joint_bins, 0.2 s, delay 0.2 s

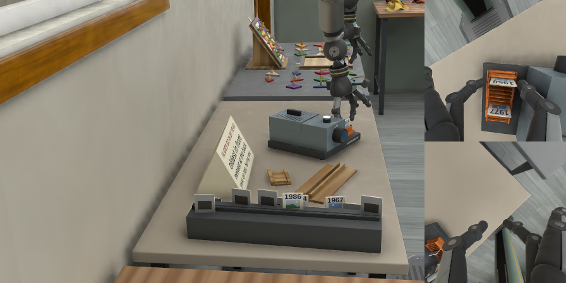R joints 105 84 -122 126 -75 -9 -94, 350 -412 192, 0 0 -100, -72 -70 0, 27, tips 0 -23 145, 23 99 132, 0 21 147, -23 103 129. L joints 86 0 -122 96 -58 4 64, 357 -29 82, -18 2 -98, 52 85 -8, 55, tips 0 50 145, 23 -103 128, 0 -23 146, -23 -103 128. Torso joints 842. Base. Camera 428 1895 702, 19 -92 -34, -98 -18 -6

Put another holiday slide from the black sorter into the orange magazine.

128 128 128 128 128 128 128 55 128 128 128 128 128 128 128 128 128 128 128 128 129 128 128 129 128 128 128 112 128 128 128 128 128 128 128 128 128 128 128 128 128 128 128 128
